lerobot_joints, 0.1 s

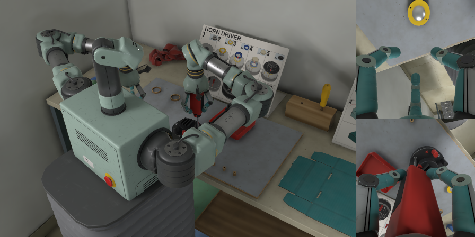R joints 87 1 -80 94 -137 126 119, 427 82 993, 0 -1 -100, -33 94 -1, 42, tips 0 -27 145, 26 15 145, -25 15 145. L joints 98 78 -102 134 -124 103 -49, 328 355 945, 0 0 -100, 29 -96 0, 60, tips 0 38 147, 33 -19 147, -33 -19 147. Torso joints 372. Base. Camera -456 -784 1986, 51 57 -64, 71 -70 -5
{"right_j1.pos": 86.9, "right_j2.pos": 0.9, "right_j3.pos": -79.8, "right_j4.pos": 93.8, "right_j5.pos": -136.8, "right_j6.pos": 125.6, "right_j7.pos": 118.7, "right_grip.pos": 29, "right_thumb_x.pos": 0.0, "right_thumb_y.pos": -27.4, "right_thumb_z.pos": 144.9, "right_index_x.pos": 25.5, "right_index_y.pos": 15.0, "right_index_z.pos": 144.9, "right_middle_x.pos": -25.4, "right_middle_y.pos": 14.7, "right_middle_z.pos": 144.9, "left_j1.pos": 98.0, "left_j2.pos": 77.8, "left_j3.pos": -102.1, "left_j4.pos": 134.2, "left_j5.pos": -124.3, "left_j6.pos": 103.2, "left_j7.pos": -49.0, "left_grip.pos": 42, "left_thumb_x.pos": 0.0, "left_thumb_y.pos": 38.2, "left_thumb_z.pos": 147.0, "left_index_x.pos": 33.1, "left_index_y.pos": -19.0, "left_index_z.pos": 146.8, "left_middle_x.pos": -33.1, "left_middle_y.pos": -19.0, "left_middle_z.pos": 146.8, "t1.pos": 372.1, "forward.pos": 0.0, "left.pos": 0.0, "turn_left.pos": 0.0}

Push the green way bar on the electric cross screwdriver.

{"right_j1.pos": 86.1, "right_j2.pos": 1.0, "right_j3.pos": -80.3, "right_j4.pos": 93.9, "right_j5.pos": -137.2, "right_j6.pos": 125.1, "right_j7.pos": 118.9, "right_grip.pos": 19, "right_thumb_x.pos": 0.0, "right_thumb_y.pos": -11.5, "right_thumb_z.pos": 138.9, "right_index_x.pos": -12.5, "right_index_y.pos": 3.0, "right_index_z.pos": 122.9, "right_middle_x.pos": 13.6, "right_middle_y.pos": 2.6, "right_middle_z.pos": 121.9, "left_j1.pos": 98.0, "left_j2.pos": 77.8, "left_j3.pos": -102.1, "left_j4.pos": 134.1, "left_j5.pos": -124.2, "left_j6.pos": 103.2, "left_j7.pos": -49.1, "left_grip.pos": 42, "left_thumb_x.pos": 0.0, "left_thumb_y.pos": 37.8, "left_thumb_z.pos": 146.5, "left_index_x.pos": 33.1, "left_index_y.pos": -18.6, "left_index_z.pos": 146.9, "left_middle_x.pos": -33.1, "left_middle_y.pos": -18.6, "left_middle_z.pos": 146.9, "t1.pos": 371.8, "forward.pos": 0.0, "left.pos": 0.0, "turn_left.pos": 0.0}
